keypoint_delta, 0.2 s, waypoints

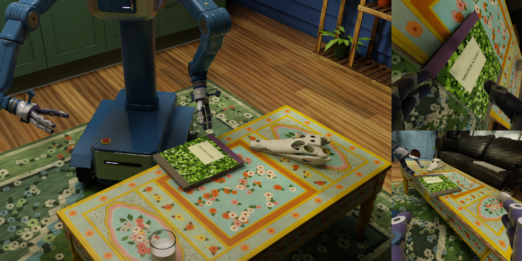R -487 965 1465, 95 28 -16, -9 -26 -96, 126, tips 0 -75 146, 12 74 147, -12 74 147. L 45 1102 1662, 12 71 -70, -25 -66 -71, 77, tips 0 48 146, 12 -46 148, -12 -46 148. Camera 1181, 0 56 83, 100 -1 0

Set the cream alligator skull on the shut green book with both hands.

R500499499499501502500503501t500500500i500500500m500500500 L513468483519490479549518548t500520499i500480499m500481499
